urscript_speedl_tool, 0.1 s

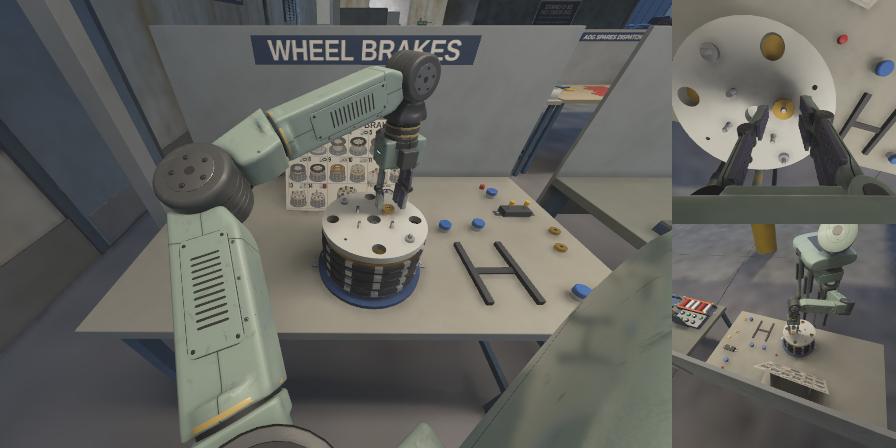R 124 314 461, 0 100 0, 96 0 30, 39. Base. Head -34 40. Camera 508, 0 64 77, 100 0 0

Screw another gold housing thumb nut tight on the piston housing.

speedl(in_tool([-0.019, 0.131, -0.059, 0.00, 0.00, -0.68]), a=5)
rq_move(172)
set_base([0.000, 0.000, 0.00])
set_head([0.00, 0.00])
